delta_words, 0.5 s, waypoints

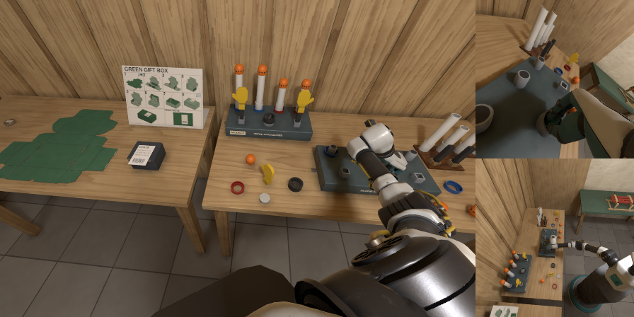R 567 626 488, 7 100 1, 99 -7 -10, 3, tips 14 36 124, 23 53 125, 6 55 125, -10 43 56, -22 42 51. Base. Head -25 48. Camera 721, 0 75 66, 100 0 0

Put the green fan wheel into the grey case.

R up 10 tipaway 0 open 20t500488500i501517501m500513500r501498502l500499501 B500501500
